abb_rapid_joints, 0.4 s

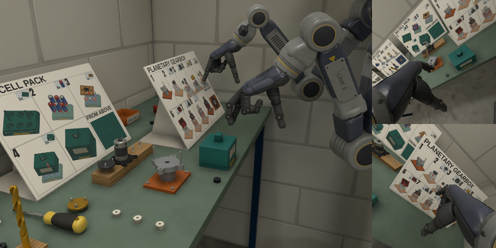R joints -18 40 -3 98 -11 -102 16, 537 -64 204, 0 0 -100, 100 0 0, 72, tips 15 -12 123, 15 105 124, 6 43 75, -10 40 68, -21 38 62. L joints 16 15 12 135 15 -115 -17, 368 282 184, 0 0 -100, -100 0 0, 96, tips 15 12 123, 24 -104 125, 6 -105 125, -10 -40 67, -21 -39 60. Torso joints 650. Base. Camera 290 1007 439, 31 -89 -34, -94 -33 -1
T_ROB_R: MoveAbsJ [-18.2,40.0,-3.4,97.6,-10.6,-102.3,16.1], vmax, fine, tool0;
T_ROB_R: g_MoveTo 71.8;
T_ROB_R: Set_thumb [15.1,-12.3,123.0];
T_ROB_R: Set_index [15.5,105.5,123.8];
T_ROB_R: Set_middle [5.9,43.5,75.1];
T_ROB_R: Set_ring [-9.7,39.8,68.2];
T_ROB_R: Set_little [-21.0,37.9,61.7];
T_ROB_L: MoveAbsJ [15.9,14.7,11.6,134.6,15.0,-114.7,-17.4], vmax, fine, tool0;
T_ROB_L: g_MoveTo 96.0;
T_ROB_L: Set_thumb [15.1,11.6,123.1];
T_ROB_L: Set_index [23.7,-104.3,124.8];
T_ROB_L: Set_middle [5.9,-105.5,125.3];
T_ROB_L: Set_ring [-10.1,-40.2,66.5];
T_ROB_L: Set_little [-21.3,-39.2,60.0];
Set_torso [649.9];
Set_base [0.0,0.0,0.0];

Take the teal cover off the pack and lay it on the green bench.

T_ROB_R: MoveAbsJ [-21.6,30.1,0.2,102.6,-3.5,-94.1,23.8], vmax, fine, tool0;
T_ROB_R: Set_thumb [14.9,-11.9,123.1];
T_ROB_R: Set_index [15.4,105.6,124.0];
T_ROB_R: Set_middle [5.9,43.3,74.8];
T_ROB_R: Set_ring [-9.7,40.7,66.5];
T_ROB_R: Set_little [-20.5,38.5,60.1];
T_ROB_L: MoveAbsJ [9.6,13.5,8.2,128.0,14.4,-106.8,-9.3], vmax, fine, tool0;
T_ROB_L: g_MoveTo 63.2;
T_ROB_L: Set_thumb [15.2,-7.6,124.2];
T_ROB_L: Set_index [23.4,-82.4,125.2];
T_ROB_L: Set_middle [5.9,-84.5,125.3];
T_ROB_L: Set_ring [-10.2,-40.2,66.7];
T_ROB_L: Set_little [-21.1,-39.2,60.0];
